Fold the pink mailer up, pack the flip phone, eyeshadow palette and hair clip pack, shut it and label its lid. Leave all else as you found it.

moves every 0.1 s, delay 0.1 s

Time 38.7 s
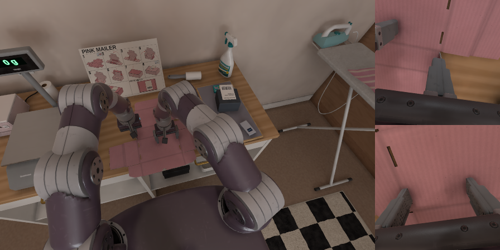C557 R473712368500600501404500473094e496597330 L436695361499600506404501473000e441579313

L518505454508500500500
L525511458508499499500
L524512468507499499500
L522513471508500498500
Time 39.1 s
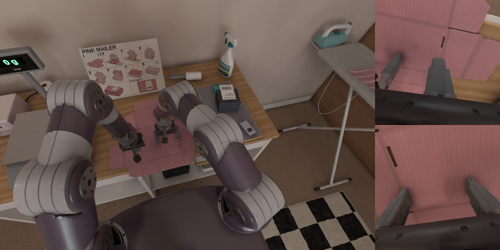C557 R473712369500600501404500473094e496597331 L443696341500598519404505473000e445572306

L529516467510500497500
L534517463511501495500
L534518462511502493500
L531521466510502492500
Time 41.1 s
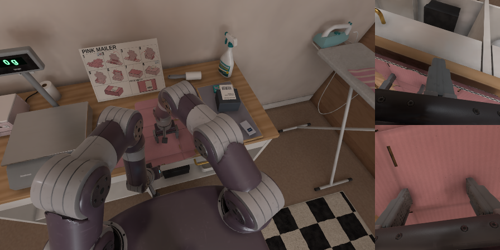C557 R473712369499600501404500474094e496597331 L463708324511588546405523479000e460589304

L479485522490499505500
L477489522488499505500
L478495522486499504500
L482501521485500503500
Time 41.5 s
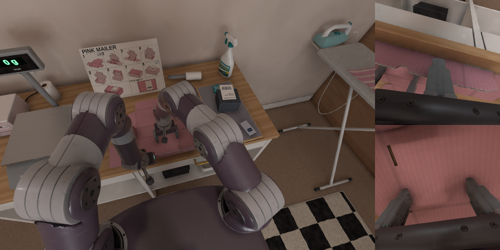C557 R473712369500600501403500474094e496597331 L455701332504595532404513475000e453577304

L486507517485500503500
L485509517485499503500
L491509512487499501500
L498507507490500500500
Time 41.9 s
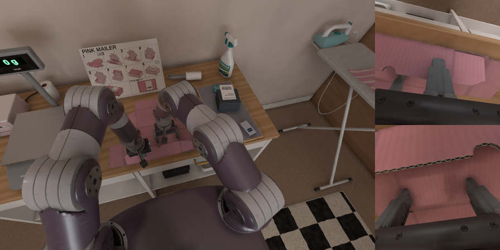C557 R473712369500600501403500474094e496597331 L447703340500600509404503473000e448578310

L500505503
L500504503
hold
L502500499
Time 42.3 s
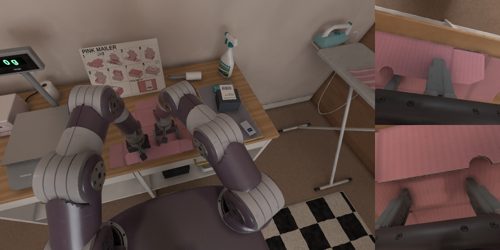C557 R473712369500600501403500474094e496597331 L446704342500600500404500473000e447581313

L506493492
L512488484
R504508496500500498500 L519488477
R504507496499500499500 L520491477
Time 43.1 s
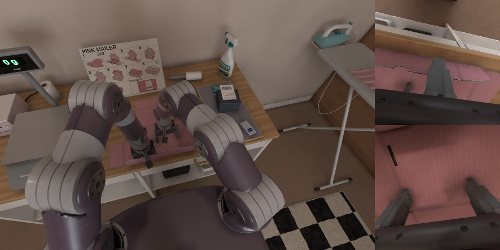C557 R473712368500600500403500474094e497597330 L454698332500600501404500473000e454573307

hold
L501501499
L502501498
hold
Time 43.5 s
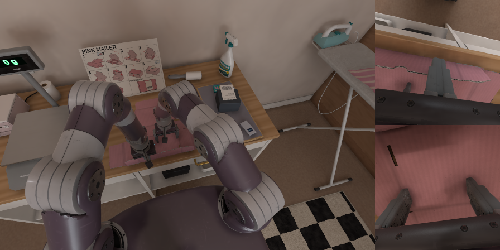C557 R473712368500600500403500474094e497596330 L455699332500600500404500473000e454573307

L501501499
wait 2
L484509485500501500500
L468516472
L463518470500501501500
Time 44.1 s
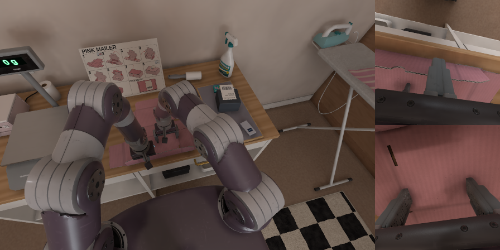C557 R473712368499600501403500474094e496597330 L452700329500600500403501474000e452574307

L465517473500501501500
L467518477
L470517485e468521508
L480510502
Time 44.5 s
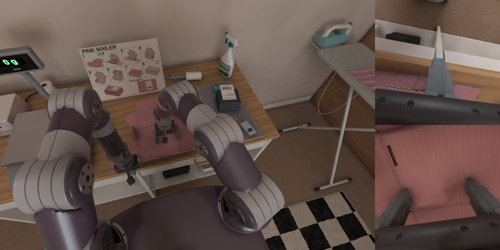C557 R473712368499600501403500474094e497596330 L436707318501600500403501475000e438579308

L489504518
Re500522507 L491502524e496512505
L491501525
L496500526
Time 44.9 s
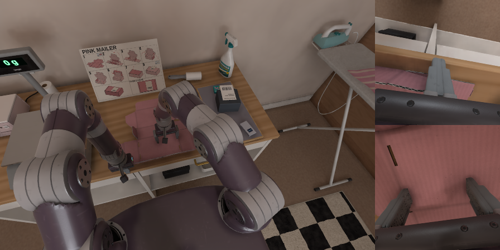C557 R473712368499600501403500474094e497596330 L429710323500600500403500475000e433583309

L501500527
L508500526
L514500526
L517501523
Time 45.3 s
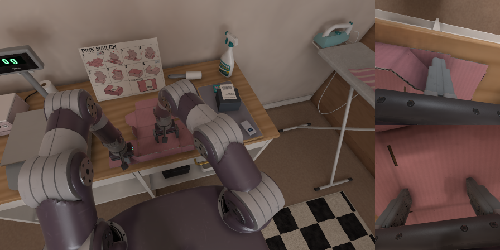C557 R473711368500600501403500474094e497595330 L429709335500600500403500475000e435584311

L517501520
L515500518
L515500515
L518500510
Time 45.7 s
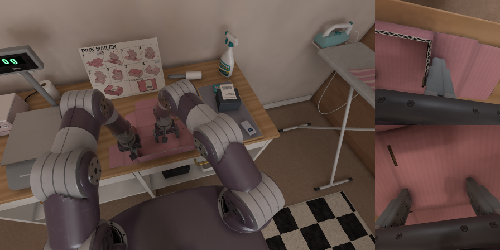C557 R473711368500600501403500474094e497595330 L436709345500600500403500475000e440586313

L522501504
L523501496
L522501489
L518501485
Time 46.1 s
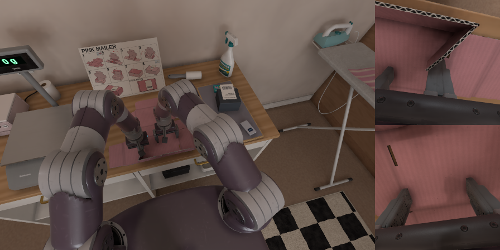C557 R473711368500600500403500474094e497595330 L445709347500600500403500475000e447587314

L514501483
L508501487
L503500495
L492497513
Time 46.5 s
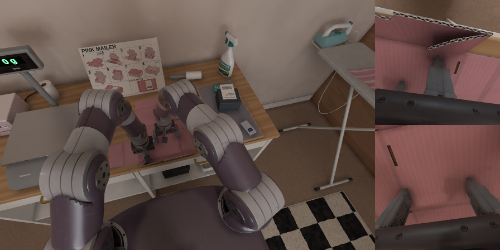C557 R473711368500600501403500474094e496595330 L451709342500600501403500475000e451585313

L482493530
L476490535
L475489532
L484492519
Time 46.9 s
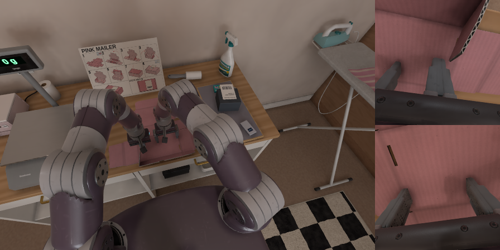C557 R473711368499600500403500474094e496595330 L444707353500600500403500475000e446586314

hold
hold
hold
hold
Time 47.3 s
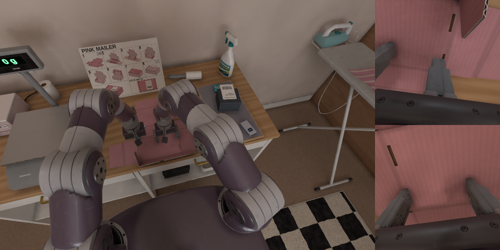C557 R473711368500600501403500474094e497595330 L440704358500600500403500475000e443587315

R504506496500500499460 L500501499500500500540
R504502496500500499460 L500501499500500500540
R505496496499500499460 L501500498500500500540
R508484497500500499460 L502500498500500500540
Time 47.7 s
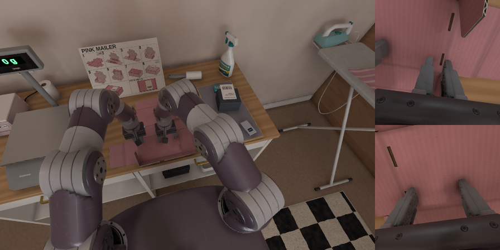C557 R474711368499600501403500474056e497595330 L440705358500600500403500475033e443587315

R515473497500501500460 L504500498500500500540
R529472492500501500476 L518502501500500500522
R542475487500501499500 L532506505
R548479484 L527513505
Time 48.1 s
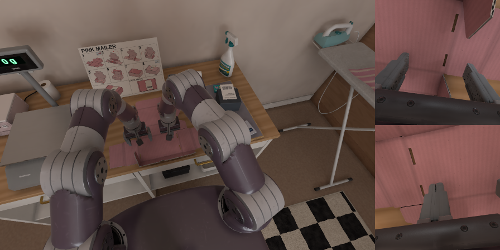C557 R481702366499600500403500475000e502584328 L443705358500600500403500475094e446587315

R550482483 L515520502
R548487480 L505521499
R546492475 L501517498
R539504466 L499509497
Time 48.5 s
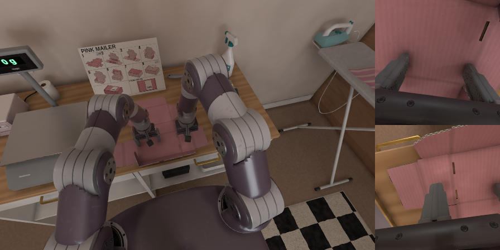C557 R501694359500600501403500475000e513572326 L450712360500600499403500475094e450595317

R529517461 L499508497
R517526463499500500500
R506529467
R495525477
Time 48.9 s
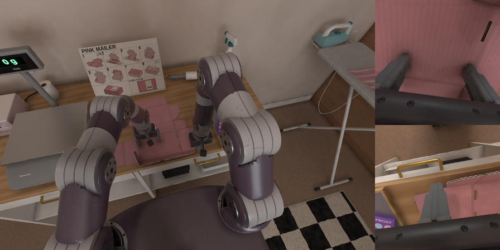C557 R514699345500600500403500475000e519573328 L450713361500600500403500475094e450596318

R489520488
R491511495
hold
hold
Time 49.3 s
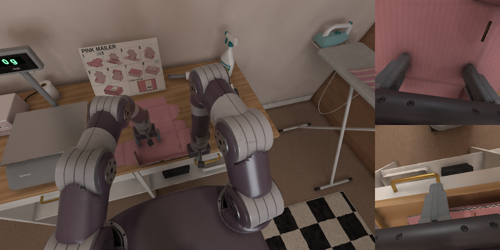C557 R512708338500600500403500475000e514581329 L450712361500600499403500475094e450596318

R500501499
R499501503
R495501513
R492501522
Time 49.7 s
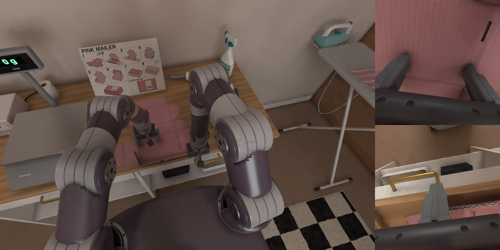C557 R511708340500600500403500475000e514581329 L450712361500600499403500475094e450596318

R492502529501500500500
R493505531
R490507531
R486507526
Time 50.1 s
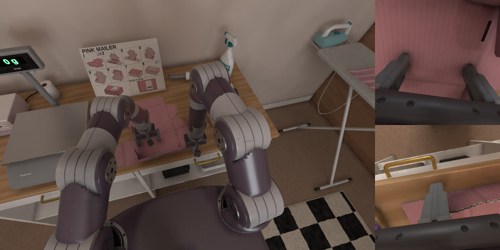C557 R508707352500600500403500475000e515581332 L450712362500600500403500475094e450596319

R480501520
R476500514
R475500512
R476500511
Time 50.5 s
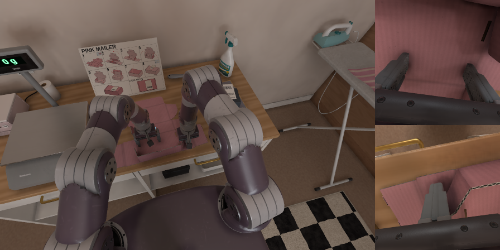C557 R499708360500600500403500475000e511585332 L450712361500600499403500475094e450596318

R479500508
R480500506
R480501500
R480501494
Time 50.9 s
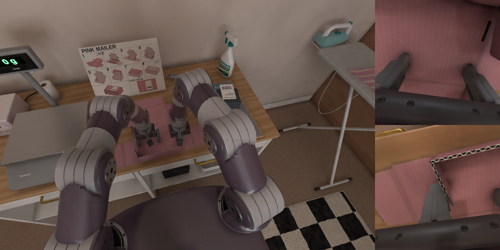C557 R489708364500600500403500475000e505587331 L450712361500600499403500475094e450596318

R482501486
R486501480
R492501478
R497501480
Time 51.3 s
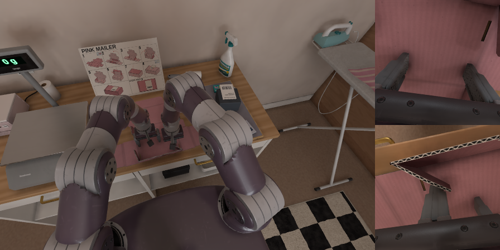C557 R482708358500600500403500475000e500587328 L450712361500600499403500475094e450596318

R499501485
R500500495
R501498515
R501495535
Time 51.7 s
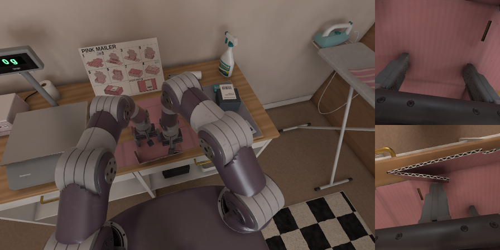C557 R481708354500600500403500475000e498585326 L450712361500600499403500475094e450596318

R504491544
R506489541
R505492524
R502497507
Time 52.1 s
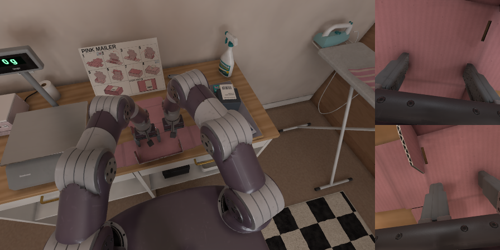C557 R483703372500600500403500475000e503588331 L450712361500600499403500475094e450596318

hold
hold
hold
hold
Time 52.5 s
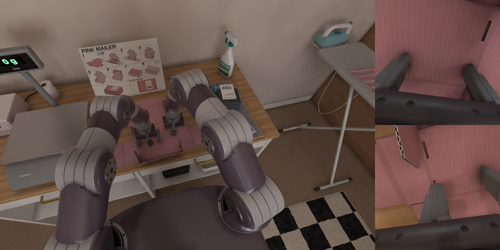C557 R484703372500600500403500475000e503588332 L450712361500600499403500475094e450596318

R500502499
R500502498
hold
hold
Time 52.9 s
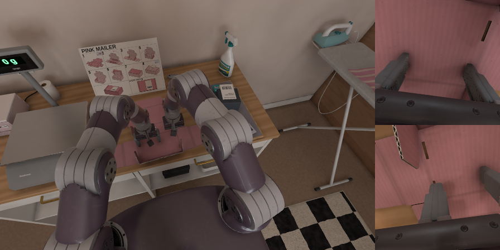C557 R483703372500600500403500475000e503588332 L450712361500600499403500475094e450596318

R500501499
hold
R507501507500500500536 L500505498
R520501522500499500500 L500500498
R530500533500498500500 L506496492501499500500
R534499537500498500500 L516493481501497500500
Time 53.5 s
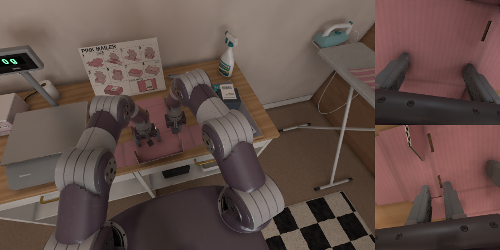C557 R488703377500600500403500475037e507589334 L451712360500600499403500475094e451595317

R532501534501498500500 L517495479501497500500
R528506529501498500500 L509503487500498500500
R519512520 L501510496
R508515510 L499512499
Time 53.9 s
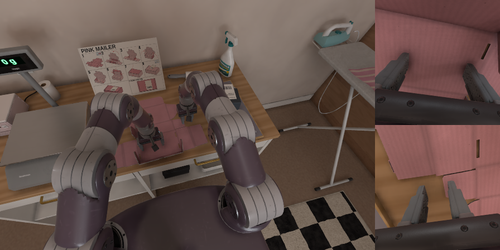C557 R501704393500600499404499472036e516597340 L455711354500600500404500471094e454591315

R502515503 L499510498
R501515499
R499512498
R494505497
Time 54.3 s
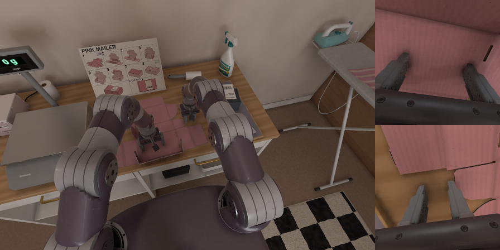C557 R503711397500600500404500471036e517606343 L456713355500600500404500471093e454593317

R492502496
R495501496
R496497497
R496491496500500500500
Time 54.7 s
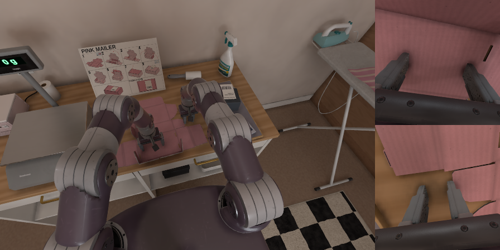C557 R502712397500600500404500471035e516607343 L455713355500600500404499471093e453593317

R494486495
R492483494
R488482493
R484483492
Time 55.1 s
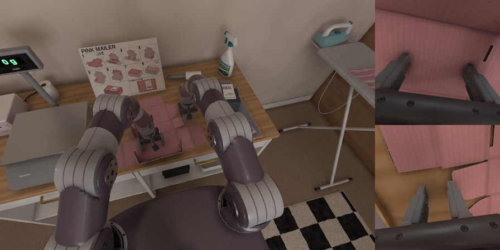C557 R500706397501600500404501471034e515602342 L455712355500600500404500470094e453593316

R480486490
R476491489
R473498488
R510501502501500500500 L498501500500500500500
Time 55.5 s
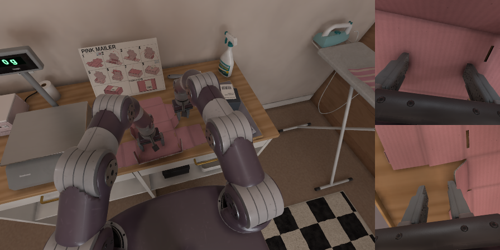C557 R493699394500600500404500471036e511596340 L455712355500600500404500470094e453593317

hold
hold
hold
hold
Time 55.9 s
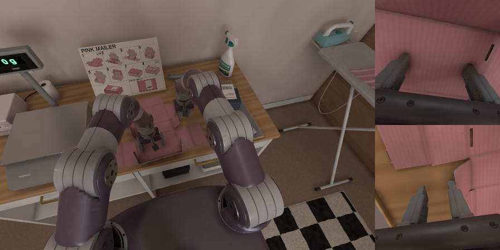C557 R496700395500600501404501471036e513596339 L455712354500600499404499470093e454592315

hold
L500504498
R499500497 L500507498
R490501495499499500500
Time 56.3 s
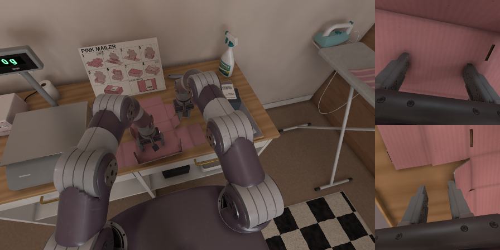C557 R496700395501600501404501471036e513596339 L456712355500600500404499470094e454593316

R480503492
R474503490500499500500
R472500489 L500507498
R474504488
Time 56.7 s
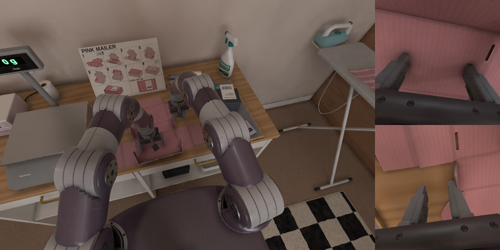C557 R488700393501600500405500470036e509598338 L455712355500600500404499470094e454593316

R478510489
R483516490
R487518491
R493514493
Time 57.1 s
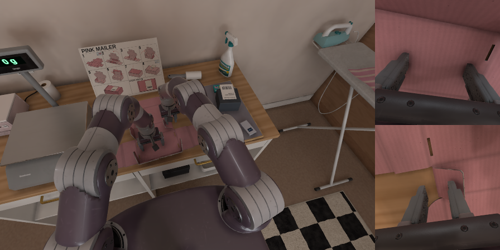C557 R477704390501600500405501470036e503602336 L455712355500600499404499470094e454593316

R498506495
R503490498
R507477500
R513470501
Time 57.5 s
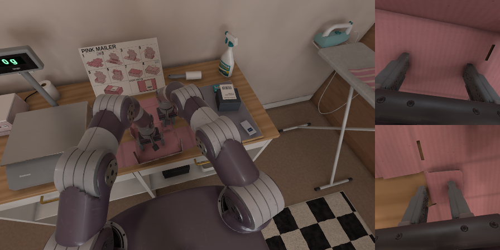C557 R475706389500600500405500470036e501604336 L455712355500600499404499470094e454593316

R516470504
R509481512501500501500
R499495518503500501500
R497513510
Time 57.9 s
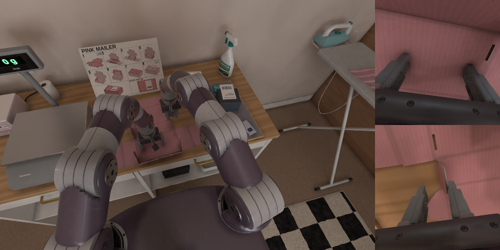C557 R480694393499600501405500470036e505595337 L455712355500600500404499470094e454593317

R498527499
R499529494
R500524493
R501517493
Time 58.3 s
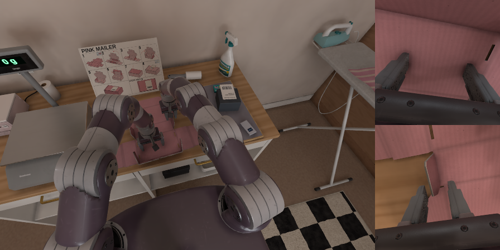C557 R478704396499600502405500470036e504606338 L455712355500600499404500470094e454593316

R502510494
R502504494
hold
hold
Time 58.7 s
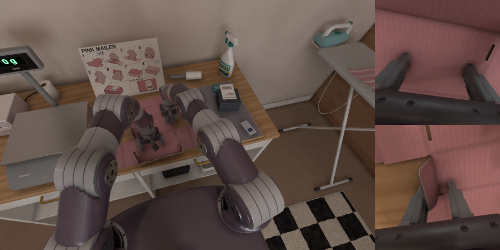C557 R477709396499600503405500470036e504611338 L455712355500600499404499470094e454593316

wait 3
R503499495
hold
hold
R503498494
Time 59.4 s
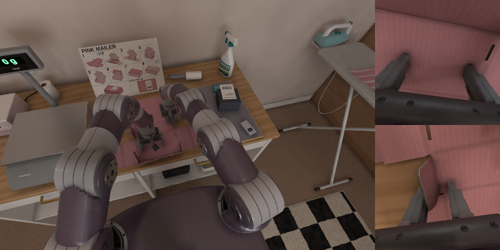C557 R477709396499600503405500470036e504612338 L455712355500600499404499470094e454593316

hold
R503499494500500500497
R503499494500500500497
R503499494500500500497
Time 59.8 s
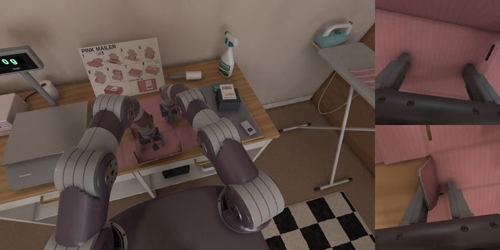C557 R478709396499600503405500470033e504611338 L455712355500600499404499470094e454593316

hold
R502499495501500500497
hold
R503499494500500500497
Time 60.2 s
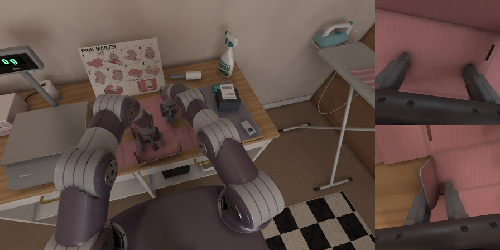C557 R478709396499600503405500469027e504611338 L455712355500600499404499470094e454593316

hold
R503499494500500500497
hold
R502499494500500500497
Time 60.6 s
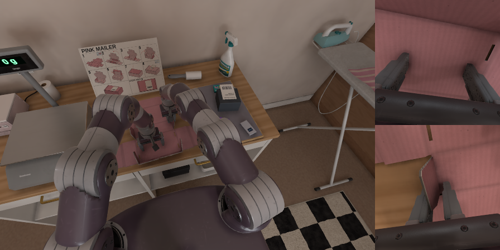C557 R478709396499600503405500469021e504611338 L455712355500600499404499470094e454593316

hold
R502498495501500501497
hold
R503499494500500500497
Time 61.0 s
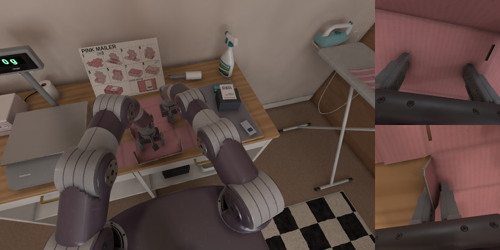C557 R478709396499600503405500469015e504611338 L455712355500600499404499470094e454593316

hold
R502499495500500500497
hold
R503499494500501500497
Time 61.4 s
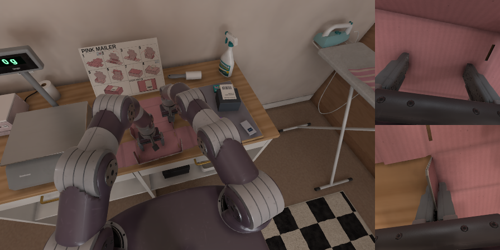C557 R478709396499600503405500469009e504611338 L455712355500600499404499470094e454593316

hold
R504498494
R504495491499500499500
R505491487498500499500
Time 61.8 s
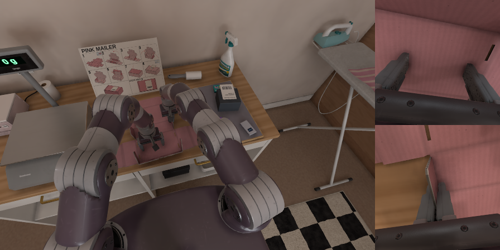C557 R478709396499600503405499470007e504611338 L456712355500600499404500471094e454593316

R505488483
R506487481500499500500
R507488479501499500500
R507491476
